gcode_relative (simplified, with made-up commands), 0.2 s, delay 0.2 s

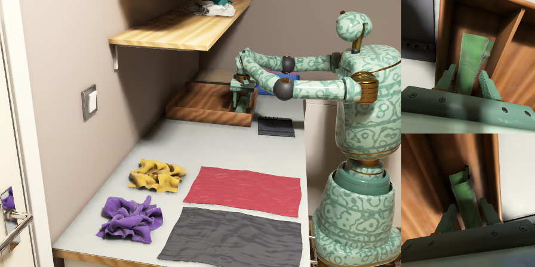R 619 -75 57, 0 0 -100, -100 1 0, 50. L 620 50 61, 1 1 -100, 100 1 1, 50. Base. Camera 458 2005 740, 16 -91 -39, -98 -19 3

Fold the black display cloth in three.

T1 G91 G1 X-1.2 Y0.5 Z14.4
T2 G91 G1 X-1.3 Y0.4 Z13.9
